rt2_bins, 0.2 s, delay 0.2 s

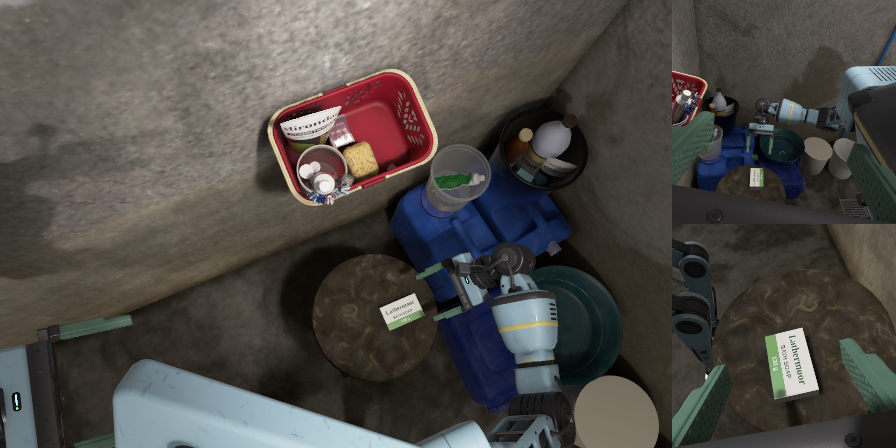R 350 -425 702, 3 76 -65, 100 -3 1, 89. L 378 60 1269, -14 -95 -27, -99 15 -5, 110. Camera 297 -150 1885, 24 -12 -96, -39 -92 1

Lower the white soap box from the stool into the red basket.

0 128 128 127 128 128 128 49 128 128 128 128 128 128 0
